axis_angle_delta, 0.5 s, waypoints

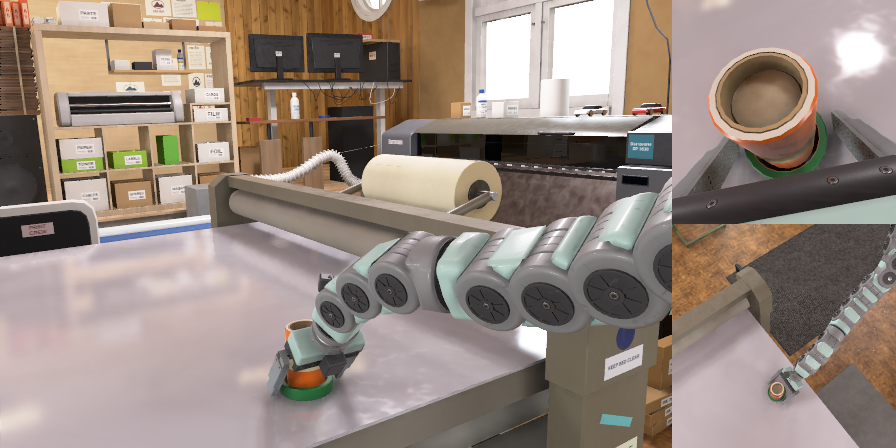R 854 143 20, 66 -4 -75, -6 -100 0, 110. Base. Camera 53 551 458, 84 -50 -19, -52 -85 -3

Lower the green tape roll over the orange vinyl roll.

position: -5.0 0.3 5.8; rotation: 0.16 0.98 -0.06 1.6
